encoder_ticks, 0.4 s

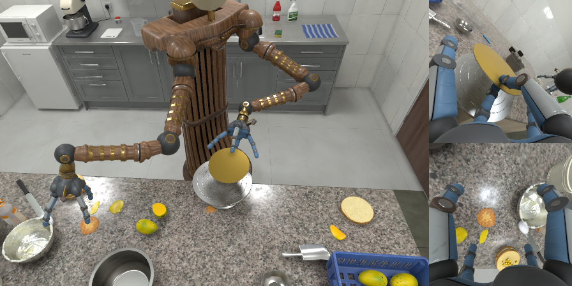R joints 42 73 67 78 -54 -90 49, 285 -1047 1081, 9 -36 -93, -94 -34 4, 195, tips 0 -110 179, 109 0 179, 0 109 179, -109 0 179. L joints 17 74 -109 127 -14 -56 -92, 523 -298 1104, 53 -83 -20, 11 -17 98, 0, tips 0 8 178, 121 0 175, 0 -7 178, -121 0 175. Torso joints 372. Camera 1240 -949 2132, -56 43 -71, 64 77 -5
2528,2879,2808,2934,1430,1025,2602,195,0,-110,179,109,0,179,0,109,179,-109,0,179,2243,2893,807,3493,1891,1411,1006,0,0,8,178,121,0,175,0,-7,178,-121,0,175,372

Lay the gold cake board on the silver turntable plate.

2528,2879,2808,2936,1430,1025,2602,195,0,-110,179,109,0,179,0,109,179,-109,0,179,2209,2877,806,3482,1887,1394,1003,0,0,-21,154,121,0,175,0,35,140,-121,0,175,372
